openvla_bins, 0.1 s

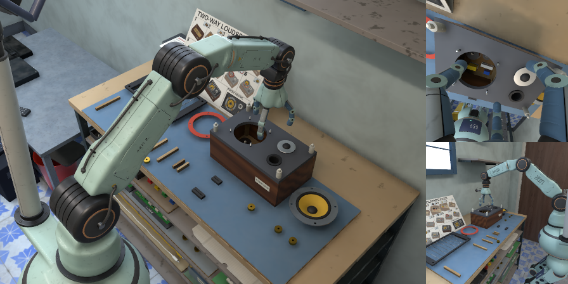R 175 -61 1393, 0 72 70, 54 59 -60, 115, tips 0 -66 148, 56 32 148, -57 33 148. Base. Camera 1115, 0 -72 -70

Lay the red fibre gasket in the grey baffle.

114 119 137 128 128 128 255 128 128 128 128 128 128 128 128 128 128 128 128
